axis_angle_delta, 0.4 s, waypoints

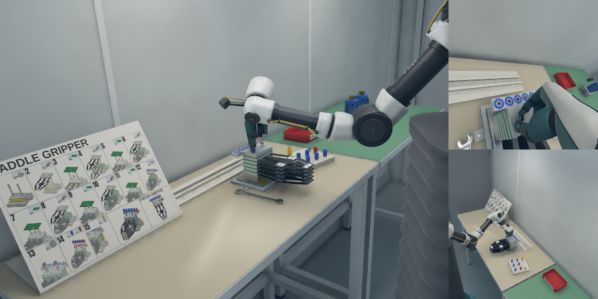R 548 -340 979, 1 1 -100, 25 -97 -1, 1, tips 15 35 124, 16 58 125, 7 45 63, -10 42 56, -22 41 51. Base. Camera 383 853 1394, 20 -92 -33, -98 -19 -7

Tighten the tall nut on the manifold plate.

position: 0.0 0.1 0.0; rotation: -0.01 0.03 -1.00 28.9; gripper: 0.0; thumb: 0.3 1.5 -0.5; index: 0.2 -1.2 -0.5; middle: 0.0 0.0 0.0; ring: 0.0 0.0 0.0; little: 0.0 0.0 0.0
base: 0.0 0.0 0.0
